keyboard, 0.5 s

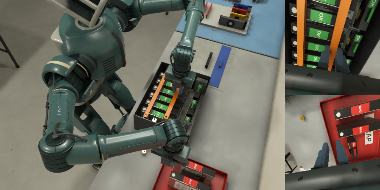R 81 828 318, 0 100 0, 92 0 -40, 18. L 140 858 637, 0 100 0, 92 0 -40, 15. Base. Camera 1017, -1 81 58, 100 1 0

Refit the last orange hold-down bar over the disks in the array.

L> a1 f31 s2 x15
